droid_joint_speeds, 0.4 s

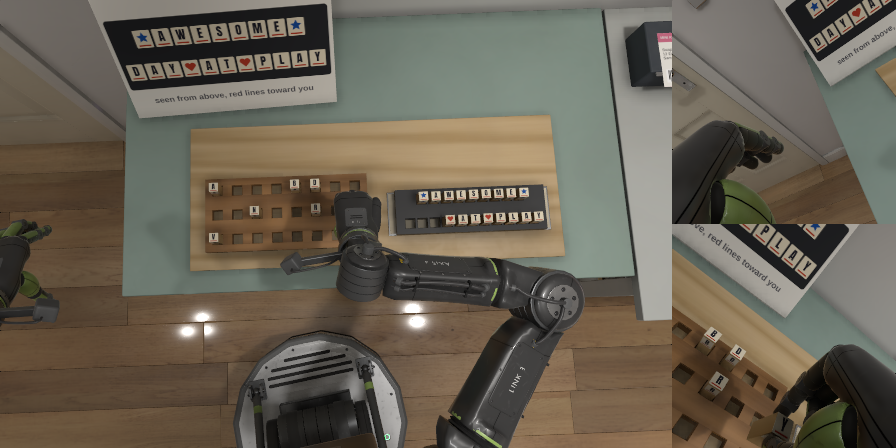R joints 89 46 -73 121 61 -98 77, 471 -169 132, 0 0 -100, 99 -17 0, 5, tips 15 31 124, 16 59 125, 7 44 64, -10 41 58, -21 40 52. L joints 95 63 -59 106 77 -96 38, 481 314 244, 0 0 -100, -100 0 0, 96, tips 15 12 123, 21 -106 124, 4 -106 125, -13 -107 122, -28 -104 102. Torso joints 292. Base. Camera 329 -125 1060, 15 -3 -99, -20 -98 -1

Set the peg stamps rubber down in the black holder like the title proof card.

[-0.10, 0.77, 0.13, 0.11, 0.14, 0.36, -0.54, 1.00, 0.000, 0.000, 0.000, 0.000, 0.000, 0.000, 0.000, 0.003, -0.002, -0.002, 0.004, -0.004, -0.001, 0.004, -0.003, 0.00, 0.00, 0.00, 0.00, 0.00, 0.00, 0.00, 0.00, 0.000, 0.000, 0.000, 0.000, 0.000, 0.000, 0.000, 0.000, 0.000, 0.000, 0.000, 0.000, 0.000, 0.000, 0.000, 0.000, 0.000, 0.000, 0.000]
